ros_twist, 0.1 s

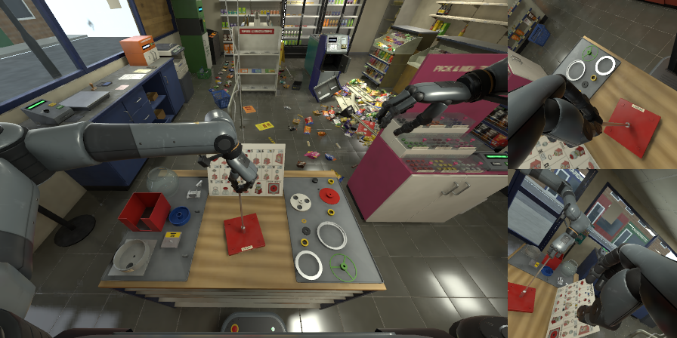R 517 -360 573, 8 40 -91, 17 90 40, 35, tips 17 21 124, 26 72 125, 6 72 124, -13 41 67. L 476 53 365, 8 30 -95, 22 92 31, 0, tips 18 -43 123, 24 -51 124, 6 -52 124, -13 -42 57. Base. Head 0 46. Camera 130 0 812, 70 0 -72, 0 -100 0

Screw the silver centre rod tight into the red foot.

right_twist: {linear: {x: 0.000, y: 0.000, z: 0.000}, angular: {x: 0.00, y: 0.00, z: 0.00}}
right_gripper: {position: 0.035}
right_thumb: {thumb_x: 0.000, thumb_y: 0.000, thumb_z: 0.000}
right_index: {index_x: 0.000, index_y: 0.000, index_z: 0.000}
right_middle: {middle_x: 0.000, middle_y: 0.000, middle_z: 0.000}
right_ring: {ring_x: 0.000, ring_y: 0.000, ring_z: 0.000}
left_twist: {linear: {x: 0.005, y: -0.001, z: -0.005}, angular: {x: -0.02, y: -0.02, z: -2.02}}
left_gripper: {position: 0.000}
left_thumb: {thumb_x: 0.000, thumb_y: 0.000, thumb_z: 0.000}
left_index: {index_x: 0.000, index_y: 0.000, index_z: 0.000}
left_middle: {middle_x: 0.000, middle_y: 0.000, middle_z: 0.000}
left_ring: {ring_x: 0.000, ring_y: 0.000, ring_z: 0.000}
cmd_vel: {linear: {x: 0.000, y: 0.000}, angular: {z: 0.00}}
head: {pan: 0.00, tilt: 0.00}
